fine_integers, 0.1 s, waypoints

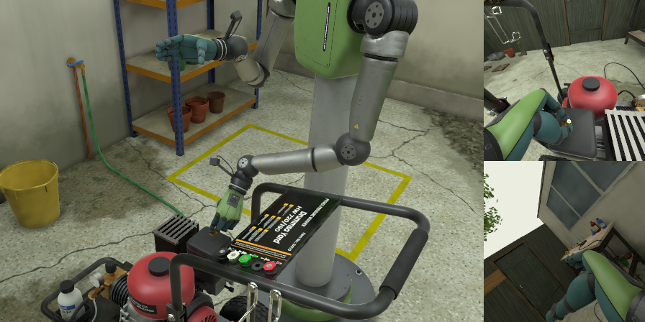R 511 -26 1132, 66 76 -1, 73 -63 25, 96, tips 15 -12 123, 21 106 124, 4 106 125, -13 107 122, -28 104 102. L 471 70 599, 36 -21 -91, -55 -83 -2, 2, tips 15 -32 125, 17 -53 126, 6 -44 69, -10 -41 62, -21 -40 55. Camera 908 1115 1544, -39 -76 -53, -89 45 2
51064,-2559,113198,-16840,-10402,-18643,9600,1492,-1201,12307,2112,10563,12425,393,10631,12533,-1256,10666,12163,-2816,10434,10224,47075,6999,59859,28431,-8654,6397,184,1456,-3156,12456,1651,-5324,12613,612,-4355,6866,-982,-4082,6165,-2139,-4001,5538

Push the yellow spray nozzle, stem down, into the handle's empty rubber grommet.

51059,-2547,113197,-16836,-10402,-18639,9600,1492,-1201,12307,2112,10562,12425,393,10631,12533,-1256,10666,12164,-2816,10434,10224,47540,6337,60256,29154,-9969,3514,0,1555,-3662,12345,1722,-4822,12475,609,-4355,6903,-993,-4052,6166,-2106,-4000,5522
